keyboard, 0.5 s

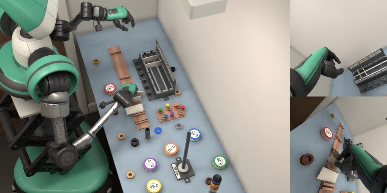R -68 1498 1100, 32 93 17, -19 -11 98, 0, tips 15 41 124, 16 54 126, 6 44 66, -10 40 59, -21 40 54. L -75 1253 1326, 43 89 12, -85 45 -27, 7, tips 15 -31 125, 15 -63 126, 6 -43 74, -10 -40 66, -21 -39 60. Base. Camera 1540, 0 80 60, 100 0 0

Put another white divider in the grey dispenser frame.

R> d23 r44 w34 q1 middle 0 1 -1 ring 0 1 -1 little 0 1 -2 L> x1
